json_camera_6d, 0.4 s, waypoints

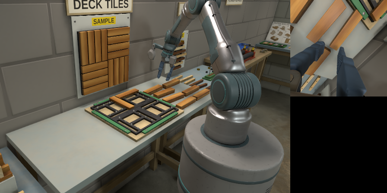R 93 -126 1413, -25 85 47, -91 -36 17, 40. Base. Camera 582, 5 -90 -43
{"arm": {"position": [0.093, -0.126, 1.413], "rotation": [-0.318, 0.386, -0.866, -0.915, -0.365, 0.173], "gripper": 0.040}, "base": [0.000, 0.000, 0.000]}

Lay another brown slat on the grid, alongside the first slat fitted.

{"arm": {"position": [0.162, -0.134, 1.507], "rotation": [-0.658, 0.290, -0.695, -0.712, -0.538, 0.451], "gripper": 0.040}, "base": [0.000, 0.000, 0.000]}
